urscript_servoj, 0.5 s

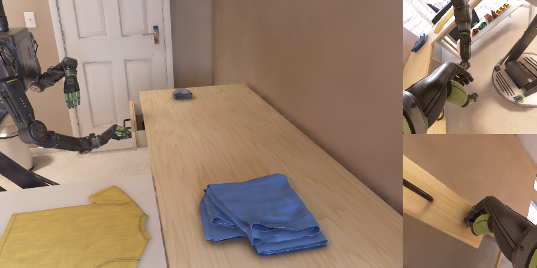R joints 13 11 -59 60 -108 -66 136, 510 -79 706, 93 -1 -36, 36 -1 93, 0, tips 14 41 123, 22 50 124, 4 49 125, -12 51 121, -28 53 109. L joints -7 35 -11 141 -115 94 139, 224 138 823, -1 0 -100, -3 100 0, 32, tips 15 -23 124, 21 -70 126, 4 -70 125, -12 -71 122, -28 -72 109. Torso joints 392. Base. Camera 531 -1709 1423, 19 89 -41, 98 -22 -2
servoj([0.2339, 0.1941, -1.0296, 1.0408, -1.8864, -1.1500, 2.3720]) # right
rq_move(255) # right
set_thumb([0.014, 0.041, 0.123]) # right
set_index([0.022, 0.050, 0.124]) # right
set_middle([0.004, 0.049, 0.125]) # right
set_ring([-0.012, 0.051, 0.121]) # right
set_little([-0.028, 0.053, 0.109]) # right
servoj([-0.1274, 0.6036, -0.1878, 2.4667, -1.9999, 1.6324, 2.4231]) # left
rq_move(171) # left
set_thumb([0.015, -0.023, 0.124]) # left
set_index([0.021, -0.070, 0.126]) # left
set_middle([0.004, -0.070, 0.125]) # left
set_ring([-0.012, -0.071, 0.122]) # left
set_little([-0.028, -0.072, 0.109]) # left
set_torso([0.392])
set_base([0.000, 0.000, 0.0000])

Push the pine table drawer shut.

servoj([0.3307, 0.1421, -1.0278, 0.8939, -1.8791, -1.1215, 2.4421]) # right
set_thumb([0.014, 0.045, 0.122]) # right
set_index([0.023, 0.055, 0.126]) # right
set_middle([0.004, 0.050, 0.124]) # right
set_ring([-0.012, 0.052, 0.121]) # right
set_little([-0.028, 0.054, 0.109]) # right
servoj([-0.1256, 0.6033, -0.1882, 2.4646, -1.9989, 1.6329, 2.4229]) # left
rq_move(170) # left
set_thumb([0.015, -0.022, 0.125]) # left
set_little([-0.028, -0.073, 0.109]) # left
